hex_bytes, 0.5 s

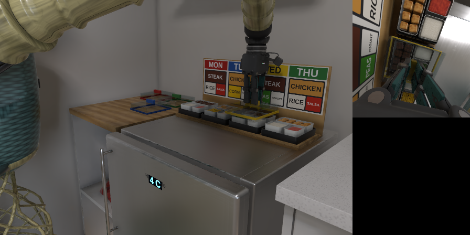R 258 202 942, 0 100 0, -75 0 -66, 13. Base. Camera 315, 0 27 96, 100 1 0

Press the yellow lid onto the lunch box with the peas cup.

8527DF83980A7F87D8FFF800800800
